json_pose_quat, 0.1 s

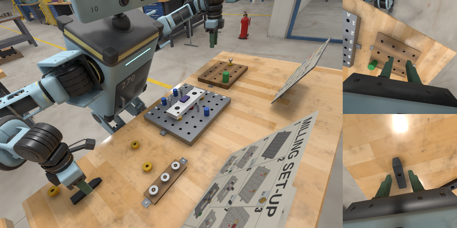R 263 -478 35, 1 1 -100, 97 -22 1, 46. L 379 343 168, -1 0 -100, -2 100 0, 34. Base. Camera 691 -524 508, -46 60 -65, 85 50 -15
{"right": {"position": [0.263, -0.478, 0.035], "rotation": [0.001, 0.782, 0.623, 0.008], "gripper": 0.046}, "left": {"position": [0.379, 0.343, 0.168], "rotation": [0.007, 0.008, -1.000, 0.000], "gripper": 0.034}, "base": [0.000, 0.000, 0.000]}

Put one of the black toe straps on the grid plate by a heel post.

{"right": {"position": [0.262, -0.480, 0.023]}}
